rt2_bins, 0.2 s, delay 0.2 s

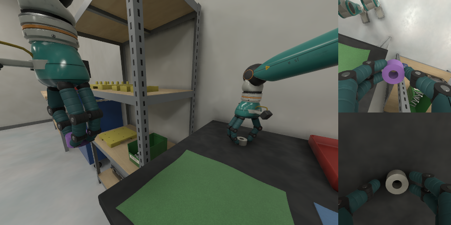R 622 -241 21, 0 2 -100, -20 98 2, 47, tips 0 -33 145, 12 32 146, -12 31 146. L 378 199 139, -1 0 -100, 34 94 0, 26, tips 0 22 145, 12 -20 146, -12 -23 146. Base. Head 5 15. Camera 201 8 232, 96 8 -26, 9 -100 0

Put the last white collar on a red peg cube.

0 128 128 128 128 128 128 176 128 131 128 128 124 128 128 125 128 128 128 128 128 128 128 232 128 128 128 128 128 128 128 128 128 128 128 128 128 128
